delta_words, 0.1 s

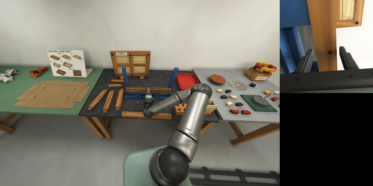R 75 610 589, 5 0 100, 0 -100 0, 56. Base. Head -9 47. Camera 705, 0 73 68, 100 0 0

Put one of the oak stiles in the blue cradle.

R left 1 up 5 near 16 tipaway 0 B500500500
